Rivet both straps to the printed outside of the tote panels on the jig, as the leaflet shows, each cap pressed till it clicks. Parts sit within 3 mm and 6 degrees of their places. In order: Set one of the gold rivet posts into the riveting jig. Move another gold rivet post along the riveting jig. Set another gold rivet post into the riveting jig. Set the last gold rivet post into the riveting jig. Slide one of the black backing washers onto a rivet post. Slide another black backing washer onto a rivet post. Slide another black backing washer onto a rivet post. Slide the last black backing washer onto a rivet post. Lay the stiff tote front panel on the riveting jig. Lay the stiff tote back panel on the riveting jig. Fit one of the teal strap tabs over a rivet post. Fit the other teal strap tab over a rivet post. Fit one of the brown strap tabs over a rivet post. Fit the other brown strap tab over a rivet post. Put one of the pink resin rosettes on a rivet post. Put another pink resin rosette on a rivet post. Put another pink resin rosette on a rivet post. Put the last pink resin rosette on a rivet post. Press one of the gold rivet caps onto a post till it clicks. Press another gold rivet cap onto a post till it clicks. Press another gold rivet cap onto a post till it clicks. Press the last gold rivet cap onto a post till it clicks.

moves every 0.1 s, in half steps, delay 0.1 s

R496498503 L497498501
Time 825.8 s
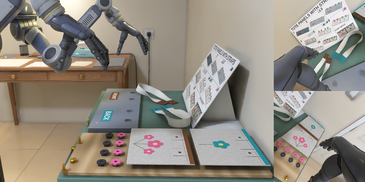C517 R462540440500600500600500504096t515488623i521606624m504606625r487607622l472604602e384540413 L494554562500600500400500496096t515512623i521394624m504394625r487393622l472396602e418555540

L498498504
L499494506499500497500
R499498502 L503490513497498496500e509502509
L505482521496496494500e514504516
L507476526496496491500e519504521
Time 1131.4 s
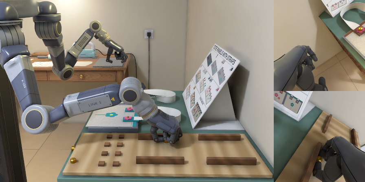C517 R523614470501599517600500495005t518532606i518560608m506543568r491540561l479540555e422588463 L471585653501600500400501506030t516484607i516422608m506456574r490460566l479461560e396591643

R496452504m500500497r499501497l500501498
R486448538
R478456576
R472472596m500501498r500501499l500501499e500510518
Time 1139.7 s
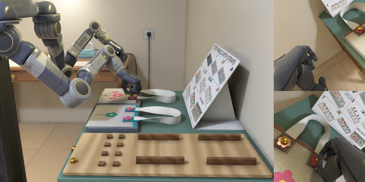C517 R494608577502600501600498495000t517540605i520550606m507543569r490540561l479540556e442581507 L471585653501600500400501506030t516484607i516422608m506456574r490460566l479461560e396591643

Rm500500497r500501497l500501498
Rm500500497l500501498
Rl500501498
Rm500501498r499501499
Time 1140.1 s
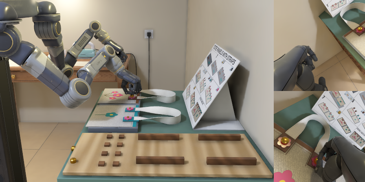C517 R494608577502600501600498495000t517540605i520550606m507544565r491541558l479540553e442581507 L471585653501600500400501506030t516484607i516422608m506456574r490460566l479461560e396591643

Rr499501499l500501499
R497510496t503514492i503488492m500501500
R497484496t501504498i500499498m500499504r500500503l501499503
R491462478499498502500t500493499i498512501m499499508r500498508l501498507
R478450445500496500500t500487502i498516502m499499506l500498505
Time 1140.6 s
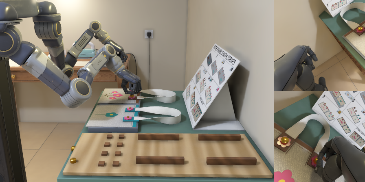C517 R494607577500600500600500495000t517540605i520550606m507544564r490542557l478541552e442581507 L471586653500600500400500506030t516484607i516422608m506456574r490460566l479461560e396591643

R469460415500494500500i498514502m500500503e487520440
R467480401500492500500t500492502m500500502r500500502l500500502e474528427
R467494396499492502500m500500504r500500502
R467498396497492501500
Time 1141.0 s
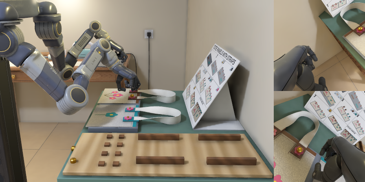C517 R488599560501600501600499499012t517528607i517567608m506543571r490540564l478539557e439585495 L471585653501600500400501506030t516484607i516422608m506456574r490460566l479461560e396591643

R465500395497492501500l500500501
R465500395499492502500
R464500397500492500500
R465500395500494500500e411530467
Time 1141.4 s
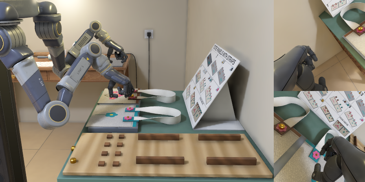C517 R481599537500600500600500505014t517527607i517567608m506543574r490540566l478539559e424594481 L471585653500600500400501506030t516484607i516422608m506456574r490460566l479461560e396591643

R467500396499494502500e410526480
R467500396499492502500e410524502
R466500398498492499500e414522520
R466500398498492499500e427516530
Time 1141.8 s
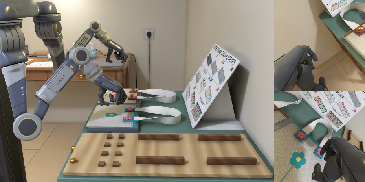C517 R474599514500600501599500511014t517527607i517567608m506543574r490540566l478539559e403601477 L471585653500600500400500506030t516484607i516422608m506456574r490460566l479461560e396591643

R467500396499492502500
R467500396499492502500
R467500396497492501500
R465500395498492499500
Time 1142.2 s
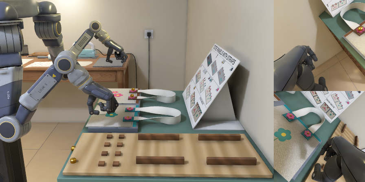C517 R467599492500600500599499517014t517527607i517567608m506543574r490540566l478539559e390604484 L471585653501600500400501506030t516484607i516422608m506456574r490460566l479461560e396591643

R465502395500492500500
R466502398499492502500
R466500398499494502500
R467502396500494500500
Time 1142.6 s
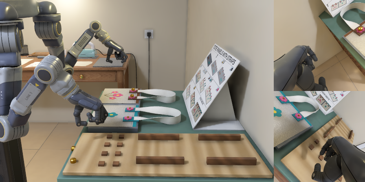C517 R461599471501600500598499522014t517527607i517567608m506543574r490540566l478539559e388603482 L471585653500600500400500506030t516484607i516422608m506456574r490460566l479461560e396591643

R468508399500492500500e490488453
R466518403500492500500e487488458
R474530422e490494479
R486540457497498501500
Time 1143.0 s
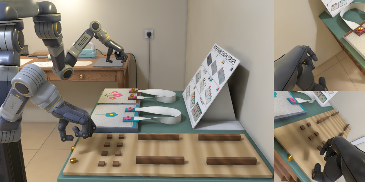C517 R453601446501600500596499529014t517527607i517567608m506543574r490540566l478539559e387601472 L471585653501600500400501506030t516484607i516422608m506456574r490460566l479461560e396591643

R493534483497498501500
R496516498
hold
hold
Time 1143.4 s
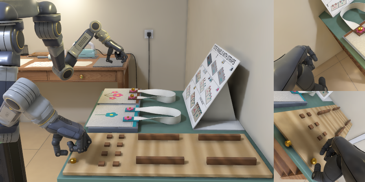C517 R451608440500600500595500530014t517527607i517567608m506543574r490540566l478539559e386601474 L471585653500600500400500506030t516484607i516422608m506456574r490460566l479461560e396591643

R500500500
R500508500
R498520499
R497528501
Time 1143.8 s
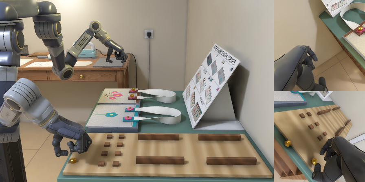C517 R451608440500600500595500530014t517527607i517567608m506543574r490540566l478539559e386602474 L471585653501600500400501506030t516484607i516422608m506456574r490460566l479461560e396591643

R497528501
R497520501
R498510499
hold
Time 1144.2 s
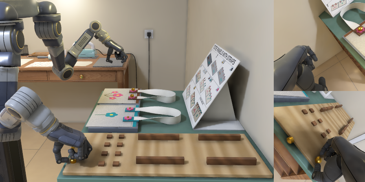C517 R451614440500600500595500530014t517527607i517567608m506543574r490540566l478539559e386603479 L471585653500600500400500506030t516484607i516422608m506456574r490460566l479461560e396591643

hold
Rt500505500i501495500
hold
Ri500495500
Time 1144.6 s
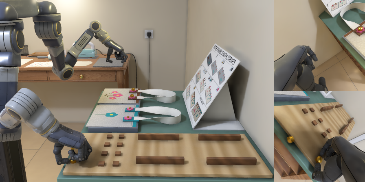C517 R451614440500600500595500530010t517529607i518565608m506543574r490540566l478539559e386603479 L471585653501600500400500506030t516484607i516422608m506456574r490460566l479461560e396591643

Rt500502500i500495500
Ri500495500
Rt500498499i500499499
Rt500501498i500498498m500500498r500501498l501500499
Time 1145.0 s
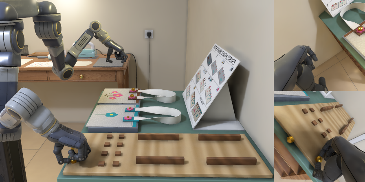C517 R451614440500600500595500530006t517531607i518561609m506543574r490540566l478539559e386603479 L471585653500600500400500506030t516484607i516422608m506456574r490460566l479461560e396591643

Rt501504497i501496497m500500497r500500497l501500497
Rt501505498m500500497r500500497
Rt501505499i501494498m500500497r500500497l501500498
Rt500505499m500500497r500500497l501501498
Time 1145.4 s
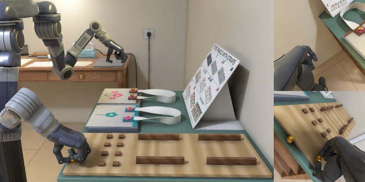C517 R451614440500600500595500530005t518532605i518560607m506543571r490540563l479540557e386603479 L471585653500600500400500506030t516484607i516422608m506456574r490460566l479461560e396591643

Ri501493498m500500497r500500497l500500498
Rm500500497r500500497l500500498
R499486502m500500497r500501497l500500498
R500464504
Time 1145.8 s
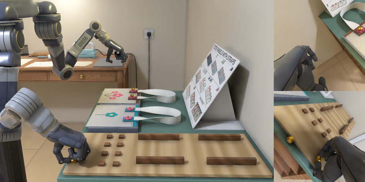C517 R451614440500600500595500530005t518532606i518560608m506543567r490540559l479540554e386603479 L471585653501600500400500506030t516484607i516422608m506456574r490460566l479461560e396591643

R508452524t500505497m500500497r500501498l500501498
R524452555
R534464580
R539482591m500501499r500501499l500501499
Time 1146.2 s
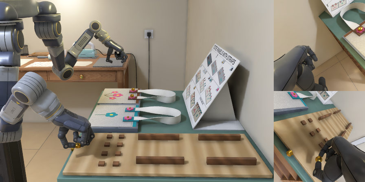C517 R455604449500600499595500530004t518532606i518560608m506543564r490541557l478541552e387602476 L471585653501600500400501506030t516484607i516422608m506456574r490460566l479461560e396591643

R540492594
R539496593
R539498591m500501499r499501499e503502513
R541500592e505500503
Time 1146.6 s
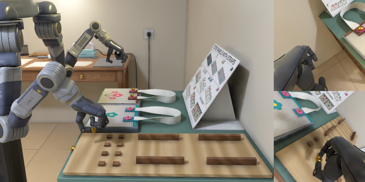C517 R464603470500600499595500530005t518532606i518560608m506544563r490542556l478542551e389603481 L471585653500600500400500506030t516484607i516422608m506456574r490460566l479461560e396591643

R539500591e513500497
R539500591e519498489
R539498591
R539500591
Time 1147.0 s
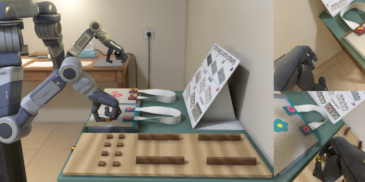C517 R473603491500600499595500530005t518532606i518560608m506545562r490543556l478542551e392603480 L471585653501600500400501506030t516484607i516422608m506456574r490460566l479461560e396591643

R541500592
R541498592
R539498593
R539500593
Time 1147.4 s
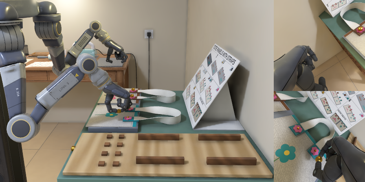C517 R482603509500600499595500530005t518532606i518560608m506545562r490543556l478542551e403600474 L471585653501600500400501506030t516484607i516422608m506456574r490460566l479461560e396591643

R539502591
R539504589e577470507
R532508574
R522516546
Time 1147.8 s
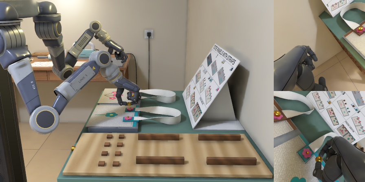C517 R492604532500600499595500530005t518532606i518560608m506545562r490543556l478542551e420594474 L471585653500600500400500506030t516484607i516422608m506456574r490460566l479461560e396591643

R509516522
R502508505
hold
hold
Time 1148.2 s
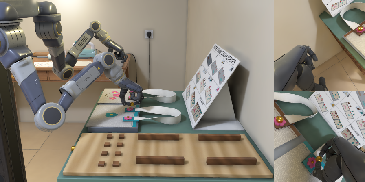C517 R494606537500600500595500530005t518532606i518560608m506545562r490543556l478542551e424593477 L471585653501600500400501506030t516484607i516422608m506456574r490460566l479461560e396591643

R488504501
R480506504
R485508504
R494508499
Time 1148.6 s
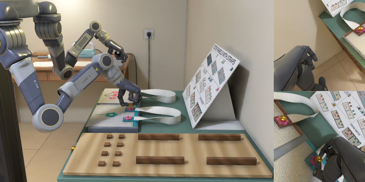C517 R492607538501600500595500530005t518532606i518560608m506545562r490543556l478542551e423594477 L471585653500600500400500506030t516484607i516422608m506456574r490460566l479461560e396591643

R499508497
R499508497t500504498i501493496
R498506499
R498504499t500503499i501494497
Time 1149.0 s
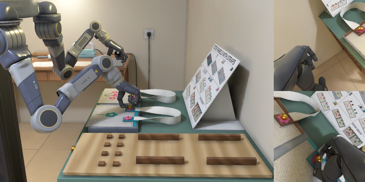C517 R491610538500600500595500530005t518532606i518560608m506545562r490543556l478542551e421595477 L471585653500600500400500506030t516484607i516422608m506456574r490460566l479461560e396591643

Rt500501499i500498499
Rt500499500i500501500
Rt500498500i500502500
Rt500496500i500503500
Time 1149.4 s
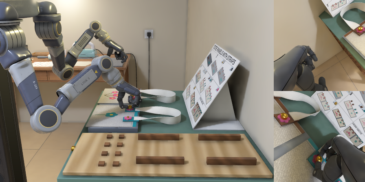C517 R491610538500600500595500530007t518531607i518561608m506545562r490543556l478542551e421595477 L471585653501600500400501506030t516484607i516422608m506456574r490460566l479461560e396591643

Rt500495501i500504500
Rt499493501i499507500m500499505r500500503l501498502
Rt499497500m500498507r500499504l500499503
Rm500499508r500498507l501498506
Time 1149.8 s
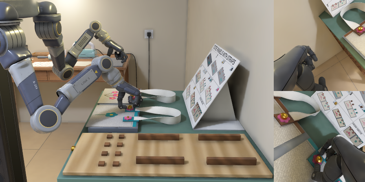C517 R491610538500600500595500530016t517525607i517568608m506544565r490542558l478541552e421595477 L471585653500600500400500506030t516484607i516422608m506456574r490460566l479461560e396591643

Rm500500506r500500504
Rm500500505r500500503l500500502
Rm500500503r500500502l500500502
Rr500500502
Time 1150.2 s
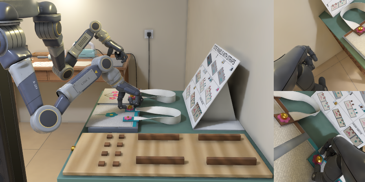C517 R491610538500600500595500530017t517525607i517569608m506543573r490541563l478540557e421595477 L471585653500600500400500506030t516484607i516422608m506456574r490460566l479461560e396591643

Rr500500502l501499502
hold
R498498499r500499501
R498484499
R499472502
R499480502
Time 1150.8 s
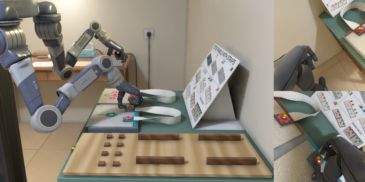C517 R491609538500600500595500530017t517525607i517569608m506543574r490540566l479539559e422595477 L471585653500600500400500506030t516484607i516422608m506456574r490460566l479461560e396591643

hold
hold
Rt501504500i501495500
Rt501505500
Ri500494500
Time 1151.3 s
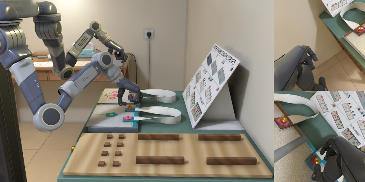C517 R491606538500600500595500530015t517526607i517568608m506543574r490540566l479539559e423594477 L471585653500600500400501506030t516484607i516422608m506456574r490460566l479461560e396591643

Ri500494500
Ri501494500
Rt500502500i501494500
Rt500503500i501494500
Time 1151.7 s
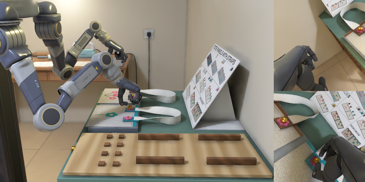C517 R492606538500600500595500530007t518530607i518561608m506543574r490540566l479539559e423594477 L471585653500600500400500506030t516484607i516422608m506456574r490460566l479461560e396591643

Rt500504500i501494500
Rt500504499i501494499
Rt500504499i500496499
Rt500503500
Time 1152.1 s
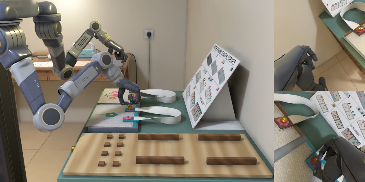C517 R492606538500600500595500530000t518534607i519553608m506543574r490540566l479539559e423594477 L471585653500600500400500506030t516484607i516422608m506456574r490460566l479461560e396591643

Rt500503500
Rt500503500
R499504497t500504500
R499510497t500505500
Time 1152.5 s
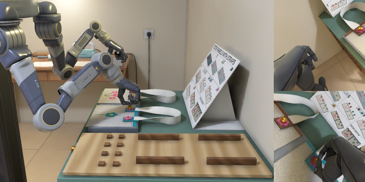C517 R492606538500600500595500530000t518538606i519551608m506543574r490540566l479539559e423594477 L471585653500600500400500506030t516484607i516422608m506456574r490460566l479461560e396591643

R498512499t500500499
R496516498t500504497i501494497m500500499r500500499
R496520498t501511493i502488493m500500497r500500497l500501498
R496524498t502517490i503484490l501500497
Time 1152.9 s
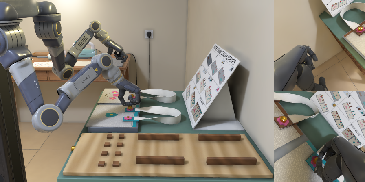C517 R492608538501600500595499530000t518540605i519551607m506543574r490540565l479539559e422594477 L471585653501600500400501506030t516484607i516422608m506456574r490460566l479461560e396591643

R496524498m500500497r500500497l501500497
R496524498m500500497r500500497l501501497
Ri503485491m500500497l501500498
Rm500500497r500500497l500500498
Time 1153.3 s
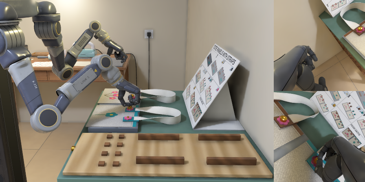C517 R492608538502600501595498530000t517540604i520550606m506543570r490540562l479539556e421595478 L471585653501600500400501506030t516484607i516422608m506456574r490460566l479461560e396591643

Rm500500497l500500498
Rm500500497r500501497
Rm500500497l500501498
Rr500501498
R496520498t503516491i503486491
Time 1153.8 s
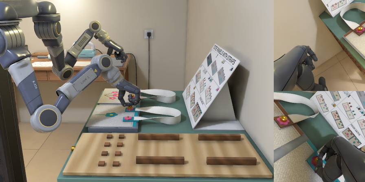C517 R492608538502600501595498530000t517540604i520550606m507544564r490541558l479540552e421595478 L471585653501600500400501506030t516484607i516422608m506456574r490460566l479461560e396591643

R496502498t502510495i502493495m500500501r500500501l500500501
R496478498t500497501i499506500m500498504r500501504l500499503
R498444499t500488502i498516502m500500507r500499505l501499507
R496422498t500486502i498516502e554464495
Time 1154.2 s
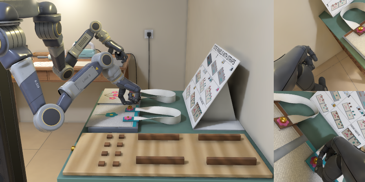C517 R492605538500600500595500530000t518539605i519553606m507542567r490541560l478540554e423594478 L471586653500600500400500506030t516484607i516422608m506456574r490460566l479461560e396591643

R496430500m500500504r500498504l500500504
R498452499m500500504
R498476499r500500502l500500501
Rr500501502
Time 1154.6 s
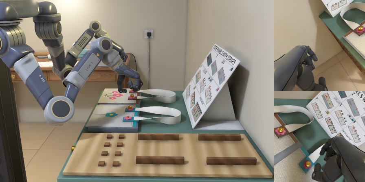C517 R492592538501600500595499530013t518527606i517567608m507543573r490539564l478539559e433588477 L471585653501600500400501506030t516484607i516422608m506456574r490460566l479461560e396591643

hold
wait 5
Rt500499501i500501502
Rt500494509i498509511
Rt500481517i497523517
